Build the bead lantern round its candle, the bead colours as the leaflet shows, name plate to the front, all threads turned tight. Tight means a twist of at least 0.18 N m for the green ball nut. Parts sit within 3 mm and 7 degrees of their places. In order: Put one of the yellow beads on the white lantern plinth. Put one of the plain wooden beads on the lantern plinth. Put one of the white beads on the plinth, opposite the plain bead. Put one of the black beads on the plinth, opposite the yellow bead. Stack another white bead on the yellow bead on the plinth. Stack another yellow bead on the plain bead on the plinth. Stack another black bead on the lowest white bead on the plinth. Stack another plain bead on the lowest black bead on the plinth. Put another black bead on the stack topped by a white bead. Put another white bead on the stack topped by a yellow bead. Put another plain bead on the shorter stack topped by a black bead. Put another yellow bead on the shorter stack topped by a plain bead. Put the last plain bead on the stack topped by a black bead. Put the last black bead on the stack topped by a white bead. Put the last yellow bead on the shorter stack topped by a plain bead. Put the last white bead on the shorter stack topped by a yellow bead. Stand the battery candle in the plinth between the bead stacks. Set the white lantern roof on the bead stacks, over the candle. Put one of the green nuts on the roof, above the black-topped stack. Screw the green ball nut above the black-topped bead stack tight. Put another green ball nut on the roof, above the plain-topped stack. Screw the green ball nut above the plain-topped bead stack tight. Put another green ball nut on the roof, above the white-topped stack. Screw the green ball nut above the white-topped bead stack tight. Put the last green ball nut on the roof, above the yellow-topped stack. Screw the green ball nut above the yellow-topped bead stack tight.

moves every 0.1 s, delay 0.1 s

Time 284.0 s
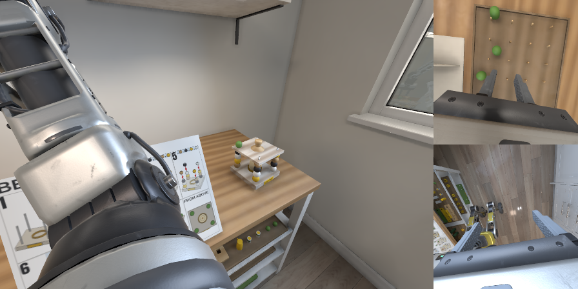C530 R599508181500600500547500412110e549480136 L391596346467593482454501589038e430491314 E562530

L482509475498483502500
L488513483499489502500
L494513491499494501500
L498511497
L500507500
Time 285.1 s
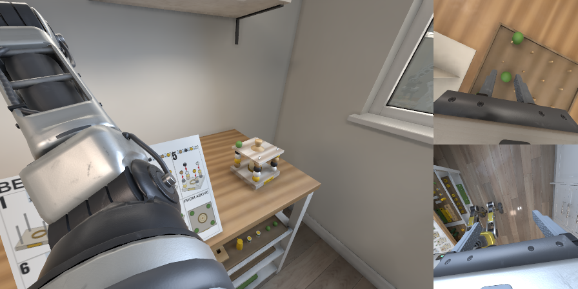C530 R599508181500600500547500412110e549480136 L383604336469591473434501575038e427496318 E562530

L499517503
L500518502
L500513500
L500508500500500500474
hold
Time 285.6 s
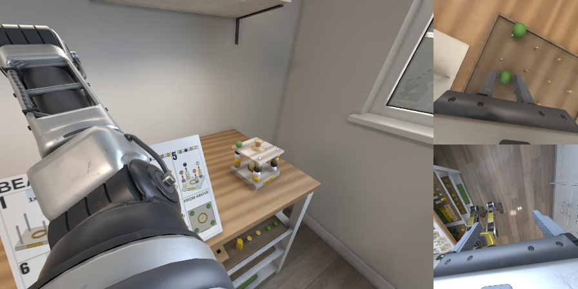C530 R599508181500600500547500412110e549480136 L383612337469591473434500575038e427502322 E562530

L500501500
hold
L500499500
L500494500e498495494
L501486500
L502477501500501500500
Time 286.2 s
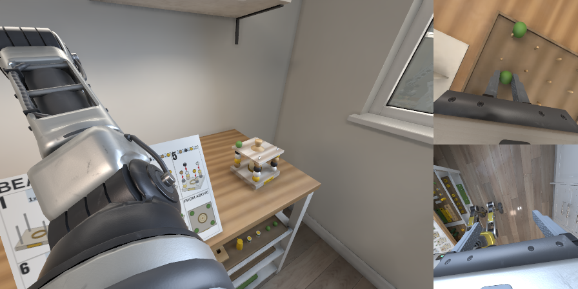C530 R599508181500600500547500412110e549480136 L383611337469591473434500575026e426502321 E562530

L505471505500503500500
L514475514500509500500
L524483523500515500500
L531487531500519500500e514488501
L535487536500522500500e513490501
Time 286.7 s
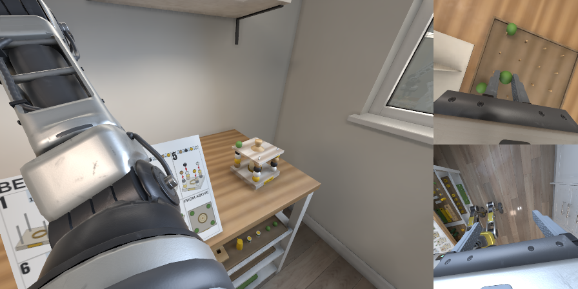C530 R599508181500600500547500412110e549480136 L389599343465591478445500584026e432492318 E562530

L537487537500524500500
L538488537500524499500
L538488537500523499500
L538488537500523500500
L539488536500524500500e506498503
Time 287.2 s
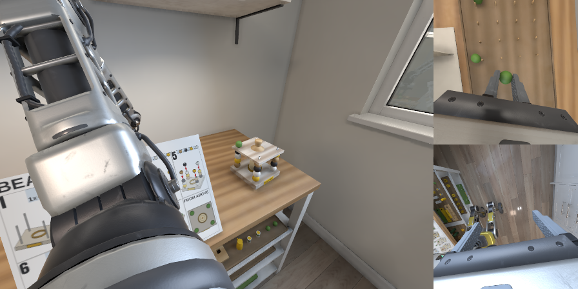C530 R599508181500600500547500412110e549480136 L410592363459591494486500599026e439487320 E562530

L540487534500525500500e503499502
L541487532500526499500
L543487530500527499500
L545486527501528500500
L546485523501528500500
